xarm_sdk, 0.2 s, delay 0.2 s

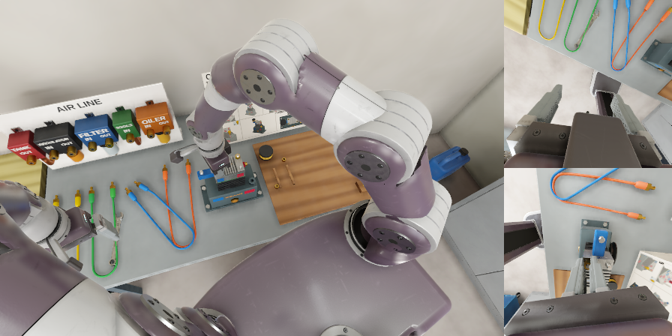R 429 -14 210, -1 0 -100, 100 2 -1, 12. L 352 317 321, 0 0 -100, 0 -100 0, 94. Base. Camera 63 97 906, 41 -25 -88, -52 -85 0
right.set_servo_cartesian([428.9, -13.7, 209.9, -179.3, 0.2, 91.0])
right.set_gripper_position(111)
left.set_servo_cartesian([351.7, 316.6, 321.2, 179.9, 0.1, 0.0])
left.set_gripper_position(850)
base.move(0.0, 0.0, 0.0)

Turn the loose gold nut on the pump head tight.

right.set_servo_cartesian([429.5, -14.0, 208.9, -180.1, 0.4, 50.8])
right.set_gripper_position(2)
left.set_servo_cartesian([352.1, 316.7, 321.1, 180.0, 0.1, 0.0])
base.move(0.0, -0.1, 0.0)
